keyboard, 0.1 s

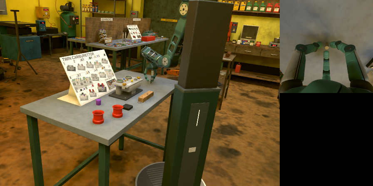R 123 514 1710, 1 100 0, -78 1 -62, 24, tips 0 -21 152, 17 10 153, -18 10 153. Base. Camera 545, 2 35 94, 100 -7 0

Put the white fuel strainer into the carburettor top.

> x10 thumb 0 1 0 index -1 -1 0 middle 1 -1 0
